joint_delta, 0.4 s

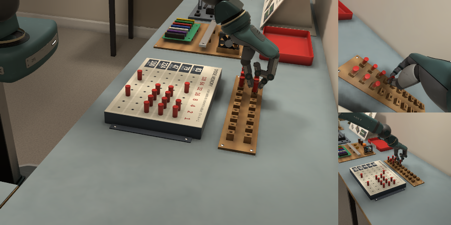R joints 9 37 85 21 0, 724 -93 51, 0 0 -100, 99 -16 0, 0, tips 15 38 124, 17 58 125, 6 44 71. Torso joints 485. Camera 631 -936 447, -11 86 -51, 99 15 4

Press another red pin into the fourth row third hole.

R510392625483500500t502515494i502484494m501500496
